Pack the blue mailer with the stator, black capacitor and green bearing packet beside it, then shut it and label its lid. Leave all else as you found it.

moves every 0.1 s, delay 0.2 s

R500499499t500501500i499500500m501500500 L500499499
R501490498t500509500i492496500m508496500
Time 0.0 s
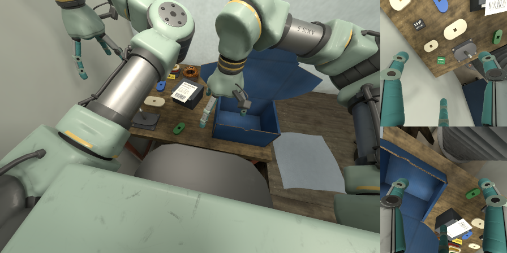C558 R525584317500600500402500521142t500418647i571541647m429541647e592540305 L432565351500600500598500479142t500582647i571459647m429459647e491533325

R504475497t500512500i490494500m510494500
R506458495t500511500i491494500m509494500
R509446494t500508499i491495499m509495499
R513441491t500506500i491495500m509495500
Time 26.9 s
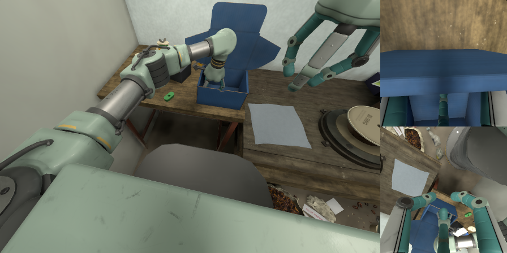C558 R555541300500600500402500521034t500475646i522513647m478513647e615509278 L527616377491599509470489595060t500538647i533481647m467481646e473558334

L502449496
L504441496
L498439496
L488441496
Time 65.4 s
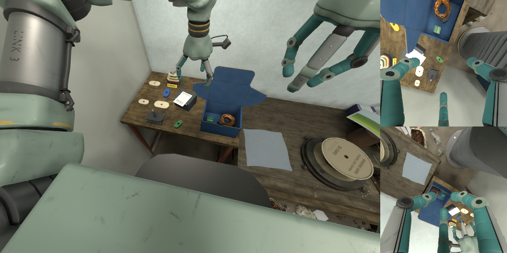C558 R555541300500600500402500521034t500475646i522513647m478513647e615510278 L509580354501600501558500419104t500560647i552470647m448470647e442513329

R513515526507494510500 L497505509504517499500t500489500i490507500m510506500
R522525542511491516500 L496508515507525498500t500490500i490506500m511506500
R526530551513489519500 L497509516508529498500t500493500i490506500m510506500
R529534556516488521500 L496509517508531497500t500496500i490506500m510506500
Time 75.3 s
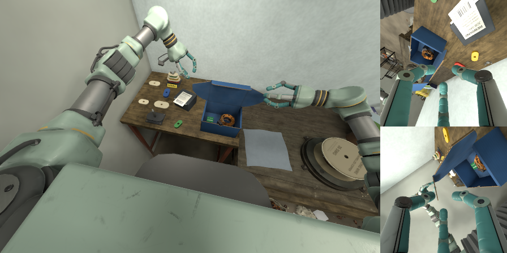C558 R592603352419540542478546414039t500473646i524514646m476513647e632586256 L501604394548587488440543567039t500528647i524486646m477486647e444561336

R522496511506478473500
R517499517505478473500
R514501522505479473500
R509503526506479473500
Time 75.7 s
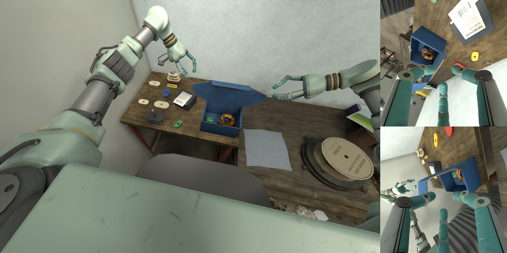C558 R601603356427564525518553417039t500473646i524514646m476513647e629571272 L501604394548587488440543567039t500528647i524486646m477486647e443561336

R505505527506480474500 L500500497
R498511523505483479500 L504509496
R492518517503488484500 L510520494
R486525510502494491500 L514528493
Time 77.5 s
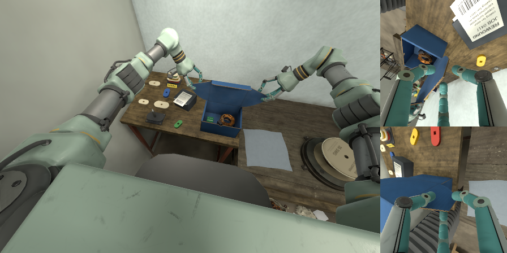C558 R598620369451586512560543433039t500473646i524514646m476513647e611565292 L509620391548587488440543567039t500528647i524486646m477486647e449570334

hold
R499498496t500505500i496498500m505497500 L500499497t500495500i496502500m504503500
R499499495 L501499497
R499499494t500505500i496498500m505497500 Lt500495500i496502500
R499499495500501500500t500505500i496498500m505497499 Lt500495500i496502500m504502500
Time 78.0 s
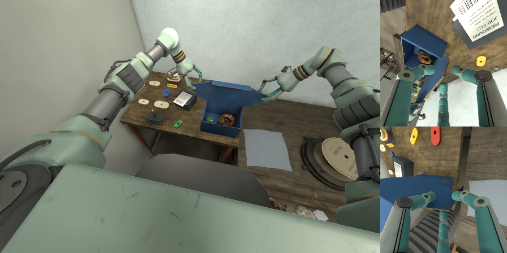C558 R598620369451586512560543433035t500475647i523513646m478512647e612566291 L509620391548587488440543567035t500525647i522487646m478487647e449570334

R498498492500504500500t500505500i496498500m505497499 L498498493500496500500t500495500i496502500m504502500
R495498488499509500500t500505500i496498500m505497500 L496499488499492500500t500495500i496502500m504502500
R493499481499514501500t500505500i496498500m504498500 L495499480499485500500t500495500i496503500m504503500
R490498476499519501500t500505500i496498500m504498500 L495499475498481499500t500495500i496503500m504503500
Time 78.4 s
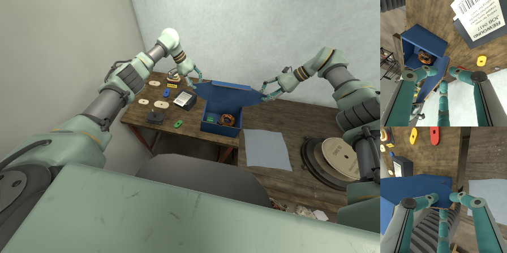C558 R598620368451586513559543432024t500480647i519511646m483509646e614566290 L510620391548587488439543567025t500520647i518489647m482490647e448571334

R488499475499522502500t500505500i496497500m505498500e524523465 L497499472498478498500t500495500i496503500m504502500
R487499476499523503500t500505500i495497500m504498500 L499500473498478498500t500494500i496502500m505502500
R486500479499523504500t500505500i495497500m504498500 L502500475497478497500t500494500i495502500m505502500
R485500481499522504500t500505500i494498499m505497500 L504500477496478497500t500494499i495502500m505503500
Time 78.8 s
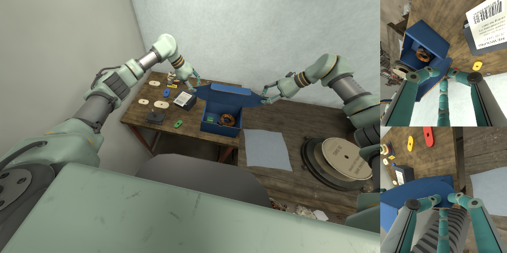C558 R595620361455586522544543421014t500486647i516509647m488507647e625572277 L509620384550586497427544551015t500515647i514492647m486493647e433576331

R484500483498522505500t500505500i493498499 L505501478496478496500t500493499i497501500m505503500
R483500484498522506500t500499500i492498499m500499500 L507500478496478496500t500493499i500500499m505503500
R482500486498522507500 L508500479495478495500m505503500
R481500487498522507500t500499499i493498499 L510500480495478495500t500495497i492504497m505503497
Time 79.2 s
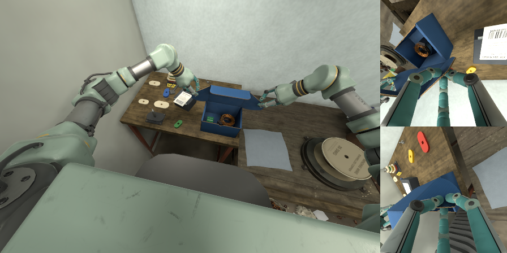C558 R591621355458585533518543412006t500492647i512505647m491506648e630578267 L510621376552585508417548528006t500510648i511494648m492495647e423579328

R481500489499522507500t500504499i496499498m506497497 L510500482496478494500t500492494i487507493m509506492
R480500491499522507500t500508497i492497495m511494494 L512500482496478494500t500491493i485508492m511507491
R479500493500522507500t500512495i487494491m516491491 L513500483497478494500t500490494i485508491m513506491
R478499494500522506500t500510495 L515499485497478494500t500491495i487507493m511505493
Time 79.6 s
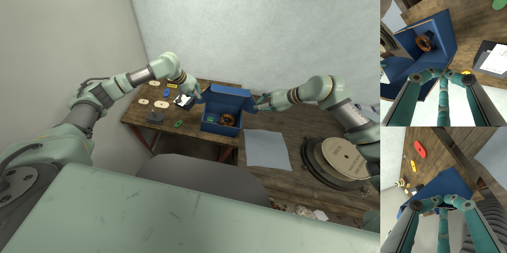C558 R585621351462582542490542410004t500490647i508504648m490506648e631583261 L513621370553582519416554502002t500508647i510494647m493497647e419582326

R478499495500522506500t500510494i487494492m516490490 L516499486497478494500t500490495i486508492m513505492
R477500496501522506500t500511494 L517500487498478494500i485508491m514505492
R478502496502521506500m517490489 L516502486499479494500
R478506494502519506500 L515506484501481494500
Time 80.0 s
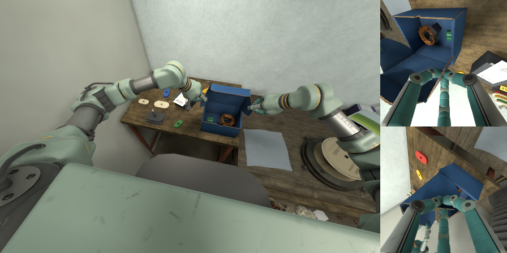C558 R577622350470579553459540418001t500492646i506502645m490506648e629590259 L519621365552579532424560474002t500507646i510495647m492499646e422586325

R482513488501513504500 L508514481502487495500
R487521483 L501522479504494496500i485509491m515504492
R492528481 L496529479505499497500
R494531482499499501500 L495531481506500498500
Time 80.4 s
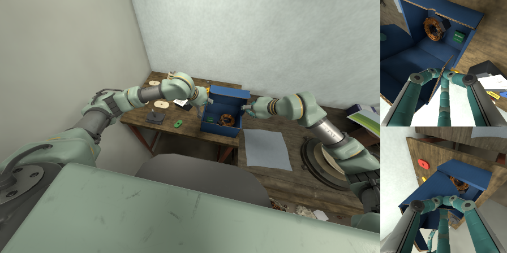C558 R571623348477576561440538429001t500492646i505503645m490507648e626595258 L523623361549576543435565461002t500507646i510494647m492499646e426591324

R495528487 L496528486505501498500
R496522491 L497522491504501499500i484509490
R497513495 L498514495m515503492
R498506498
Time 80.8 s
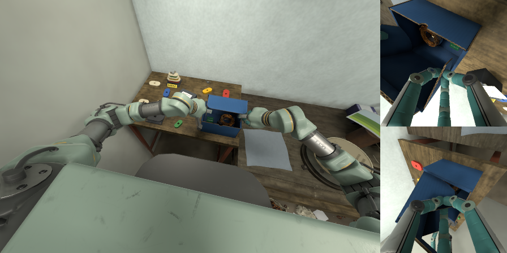C558 R570634343478576561439538431001t500493646i505503645m489507648e625601252 L522634355551570550438570465002t500507646i510494647m492499646e423603316

Li485510490
hold
hold
R499500499t500505497i493496495m514492491 Li485511490
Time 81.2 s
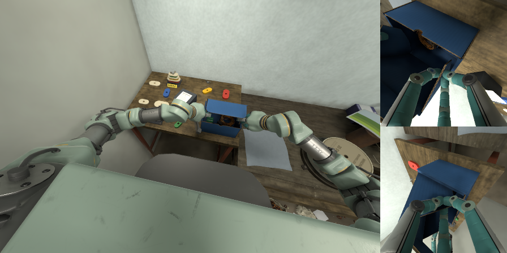C558 R569636342477576561439538431001t500493646i505503645m489507648e625602251 L522637354551569550438571466002t500506646i510494647m492499646e422604315

R500497497t500487501i510506501m496502497
R502489491t500472502i529516502m476513499
R507479484t500461501i530518502m472517499 Lm515502493
R518475477500499500500t500465499i531518500m468519499
R530476474500498500500t500482498i518511499m475514496
R540475472498495499500t500495499i509505499m482510496
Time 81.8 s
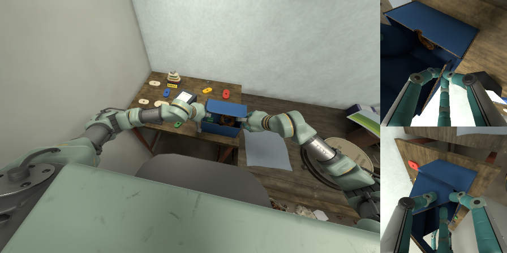C558 R571632338477576560439537430055t500462648i529517647m469518647e629598248 L522637354551569550438571466001t500506646i510494647m492499646e423604315

R542470473496490497500m497501500
R526460478493482495500m505497502
R505452486490476493500m508495502
R486450495489471492500
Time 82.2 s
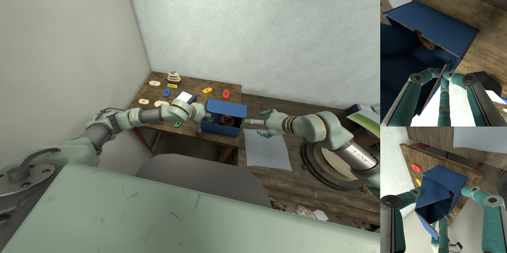C558 R582625330475578558444537426087t500451646i542524646m450529644e637588239 L522637354551569550438571466002t500506646i510494647m492499646e422604315

R477454502488470491500 Lm515501493
R473462510488469491500
R472469517489469491500
R470477526489470491500 Li485512490
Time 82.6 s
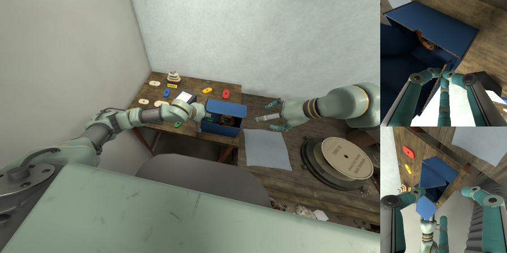C558 R580607327467588535479529407080t500452646i542524646m458524646e638573254 L522637354551570550438570466001t500506646i510494647m492499646e423604316

R468484532489470491500 Li485512489
R466490538489470491500
R465495541489470491500
R465498543489470491500
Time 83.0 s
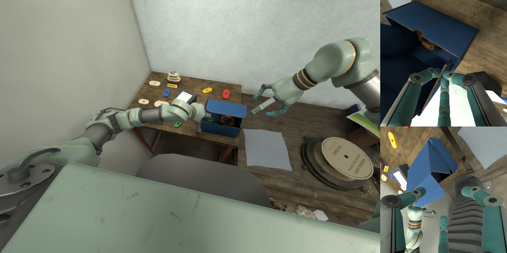C558 R571600334467594512513517402080t500452646i542524646m458524646e630566273 L522637354551570550438570466001t500506646i510494647m492499646e423604315

R465499544489470491500 Lm515500493
R468500541491473492500
R470500537492475493500
R476505528494480494500
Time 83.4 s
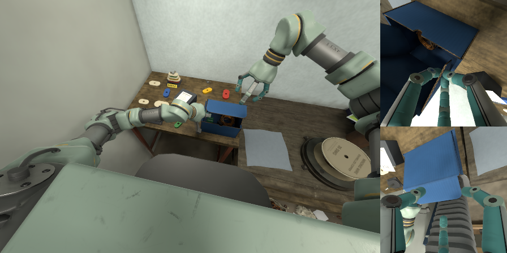C558 R559599348478597487549499413080t500452646i542524646m458524646e609553296 L522637353551570550438570466001t500506646i510494647m492499646e423604315

R481512518496485495500
R489520507498491497500
R495525498499495499500
R499526493
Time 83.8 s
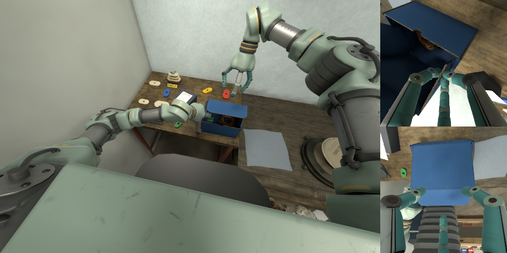C558 R550602360492596473571486431080t500452646i542524646m458524646e581546310 L522637353551570550438571466001t500506646i510495647m492499646e423604315

R500525491
R500518492
R499509495 Lm515499494
Li485512489
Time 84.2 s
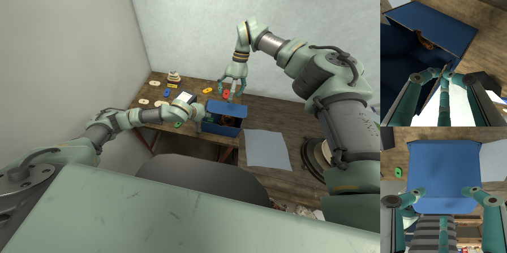C558 R549610359493596472573486433080t500452646i542524646m458524646e581550310 L522637353551570550438570466001t500506646i510495647m492499646e423604315

hold
hold
hold
R501499498
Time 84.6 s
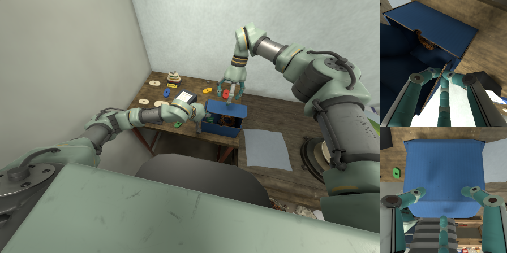C558 R548613358493596472573486433080t500452646i542524646m458524646e582552310 L522637353551570550438570466001t500506646i510495647m492499646e423604315

hold
R503500498
Li484513489
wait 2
R501501497501500500500 L500498499t500492496i487511491m512500495
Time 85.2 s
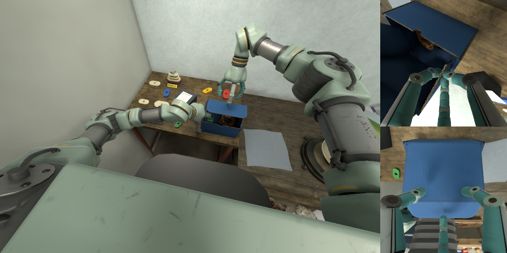C558 R549613358493596472573486433080t500452646i542524646m458524646e582552310 L522637353551570550438570466001t500506646i510495647m492499646e423604315

R500504496502500499500 L499496497t500497498i494505496m505499498
R500506495 L494490492t500501500i501500500m499500500
R500507495502500499500 L488483487t500502500i502499500m498499500
R500506494503500499500 L478478484t500503500i503499500m498499500
R499506494505500499500 L470478487t500504500i503498500m497498500
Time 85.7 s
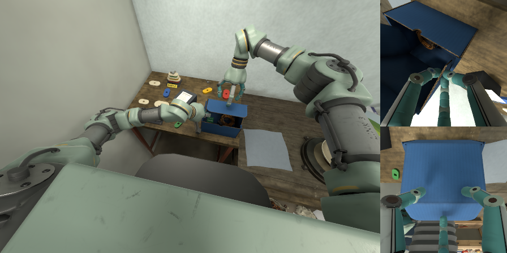C558 R548615357493596473573486433080t500452646i542524646m458524646e584553309 L521636353551570550438570466003t500507646i510494647m491498646e422604315

R499505495506500499500 L460483493t500511500i507496499m492494500
R499505496508500499500 L455488498t500517500i512493499m486490500
R499507496510500498500m501500501e514513493 L457493500t500515500i510494499
R500509495513500497500i499500501 L465495500
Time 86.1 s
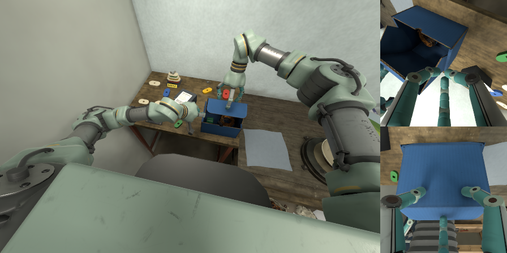C558 R548617356495597478572489432080t500452646i542524646m458524646e587555308 L511629349551570550438570466012t500513646i515492647m488496646e412600313

R500513495515500496500 L479496500m496497500
R501516496516500496500
R501522497516500497500
R501524498515500497500 L501499499
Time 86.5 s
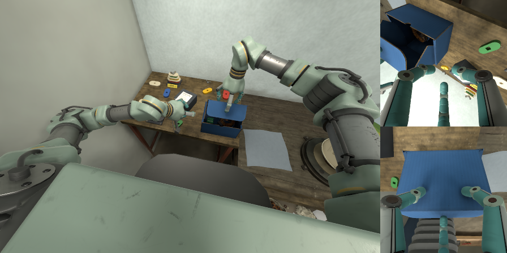C558 R548621356498600493572496431080t500452646i542524647m458524647e594560305 L498628349551570550438570466039t500527646i524486647m476487646e399594308

R501523500511500498500
R501518501508500498500m502499500
hold
Rm504498500
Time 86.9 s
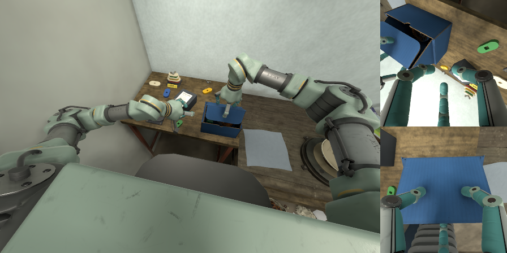C558 R548629356503599510572505431081t500452646i542524647m457525647e598567302 L498628349552570550438570466040t500528646i524486647m476487646e398594308

R501501500
Rm505497499
Ri499501499
Rm505496499
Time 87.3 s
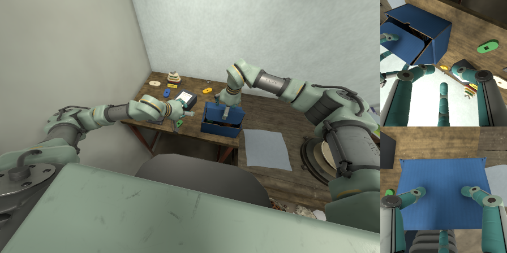C558 R548631356503599514572507431082t500452646i542524647m456526647e599568301 L498628349551570550438570466040t500528646i524486647m476487646e399594308

Rm506496500
L501499500
Rm506496500 L502499500
Rm506496500
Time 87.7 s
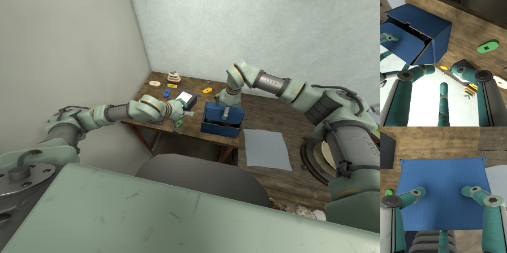C558 R548631356504599514572507431082t500452646i542524646m457525646e599569301 L498628349551570550438570466040t500528646i524486647m476487646e399594308

hold
Ri498501501m506496500
hold
Rm506496500
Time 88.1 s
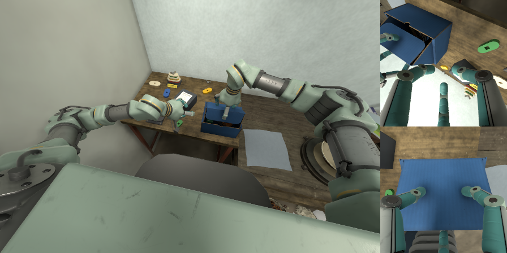C558 R548632356503599514573507431081t500452646i542524646m458525646e599569301 L498628350551570550438570466040t500528646i524486647m476487646e399594309

hold
R501502498503500500500 L497504504502498498500t500504500i503498500m497497500
R500507495509498498500 L490512514504495493500
R499512491514498497500m506496500 L483520524507492489500
R498514487518498496500e511511491 L478525531509490486500
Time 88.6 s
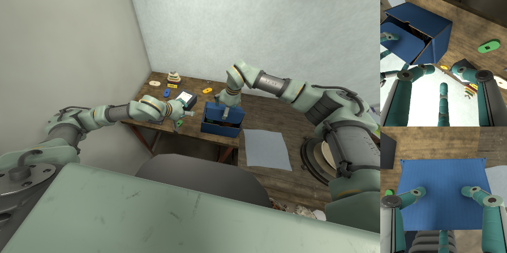C558 R548632356504598518573509432080t500452646i542524647m459524647e600569300 L497629352552567552440573466045t500530646i526485647m474485646e398595306

R498513487516500497500e510506493 L476527533511489484500e488523468
R498511488511500498500e506502496 L475528534511488484500
R499507492501500500500i496501500m503498500e500496501 L475528533511488484500
R500503495490500502500e495492505 L476528533511488484500
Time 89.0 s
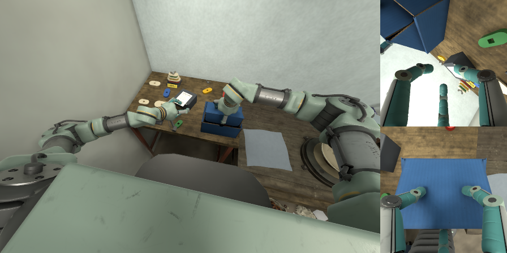C558 R547636353508593536575518436080t500452646i544523647m460523647e604571298 L489638364555550566460586468047t500531646i527484647m473484646e393603295

R501500498482500504500i494502500e491490508 L477527531511489485500
R501499499478501505500m503498499 L480525528510490486500
R501498500478501505500i493502499 L485518520507492490500
R501498500478501505500t500502501i492503499 L492510510
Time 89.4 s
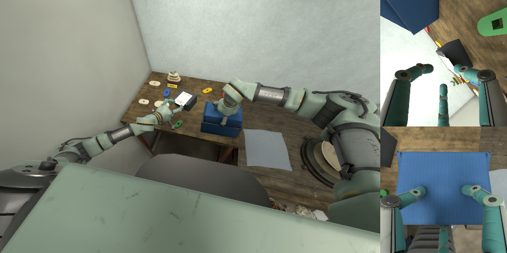C558 R547637351505598521574510434082t500451646i544523647m459523647e602568300 L480648376553531579481595476047t500531646i527484647m473484646e398617283

R501500500478500506500t500501500
R500503499477500506500
R500507498481500505500i494502500
R500511497488500503500i495501500m502499500
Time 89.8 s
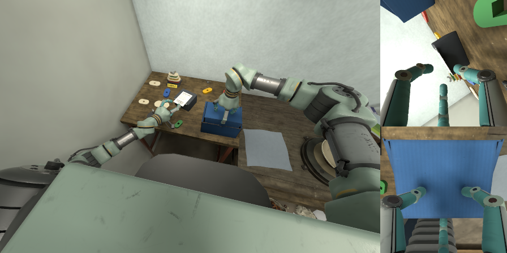C558 R547637351500600497574498433079t500452647i541524646m459523646e597566302 L478651379552526582486597478047t500531646i527484647m473484646e402621279

R500513496497500501500m499501500
R500512495503500500500m497502500
R500508495505501499500i499499500
Ri501499501
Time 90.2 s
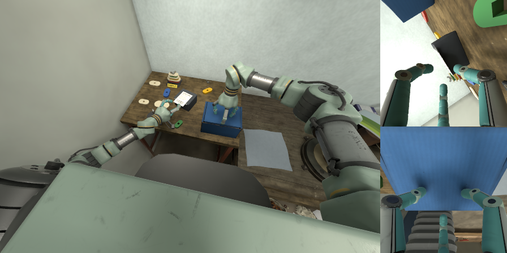C558 R547642350497599485574492433076t500452646i537526646m461522646e592568304 L478651379551526582486597478047t500531646i527484647m473484646e402621279

Rt500500501i502499501
R501500499i502499501
Ri503499500
Ri503499500
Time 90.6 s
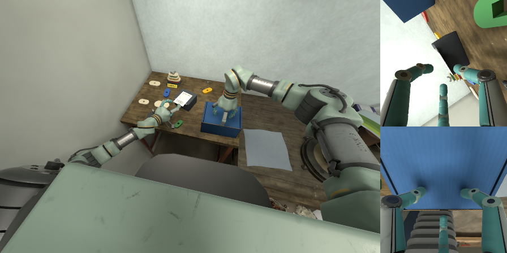C558 R546643350498599488574494433077t500452647i538525647m459523646e593569304 L478650379551526582486597478047t500531646i527484647m473484646e402622279

Rt500499500i504499500
R502493499t500508499i493494500m507496500 L504500504500502499500t500496500i496503500m503502500
R503482499t500512499i490493500m510494500 L509503514499506499500
R512473500502500500500t500512500m510494501 L513505522499508498500t500496500i496502500
R526472501503500500500t500512500i489494500m510494500 L513505526499509498500t500496500i495502500m503502500
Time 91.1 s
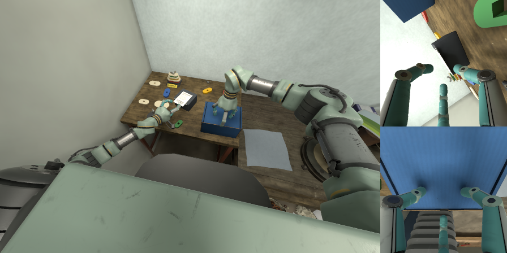C558 R547643350497599488574493433076t500453647i540523647m460523646e593569304 L478651379552526581486597478046t500531646i527484647m473484646e402621279

R541477502504500500500t500511500i489494500m510494500 L511504520499508498500t500496500i496502500m503502500
R550482502505500499500t500512500i489494500m511494500 Lt500496500i496503500m503502500
R555485502505500499500t500512500i489494500m511494500 L503499502t500496500i496503500m503502500
R556487501505499499500t500510500i495497500m510494500 Lt500496500i496503500m503502500
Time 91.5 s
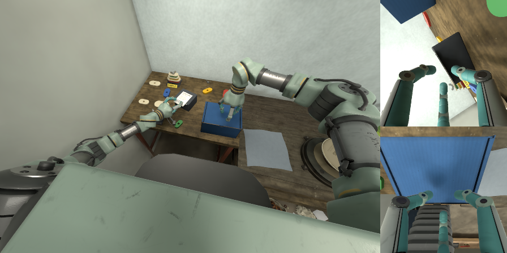C558 R556633350498600491574496432043t500471646i525514647m474515647e603562299 L483653388561525575486597478034t500525646i521488647m477487646e406617291

R552488501505500499500t500505500i495497500m505497500 Lt500496500i495502500m503502500
R545489501505500499500i499499500 Lt500496500i495502500m503502500
R532492501t500504498i493496497m505497497 Lt500496501i495502500m503502501
R518495500t500502500i498499500m502499500 Lt500496501i495503500m503502501
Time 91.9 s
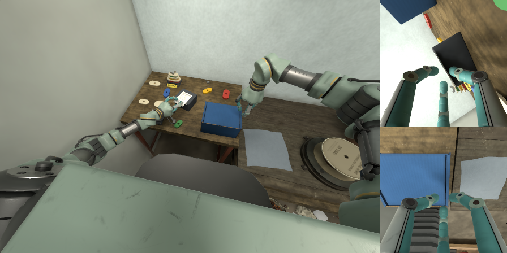C558 R575629352499600498574499432022t500482647i517510647m483509647e614558292 L483653388562526574486597478025t500520646i516491647m480489646e405617291

Rt500503499i495497498m505497498 Lt500496500i495503500m504502500
Rt500506498i492495496m508496496 Lt500494500i495503500m505503500
R499499499t500499501i501500501m499501501 L500496499t500494500i495503500m505503500
Ri503502502m497502502 L500491499t500495500i495503500m505503500
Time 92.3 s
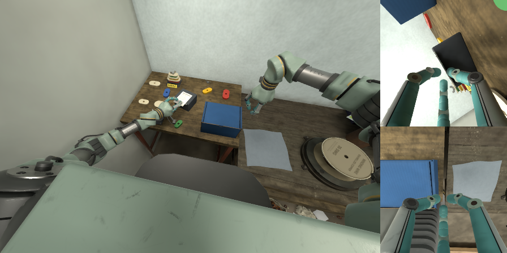C558 R582628352499600500574500432016t500484646i514508646m486508646e616557291 L483653388562526574486597478017t500516647i512493647m483490647e405617291

L501486499t500494500i495503500m505503500
L501482500t500494499m505503499
L500476499t500493499m505503500
L499468497t500498499i499502499m505503500
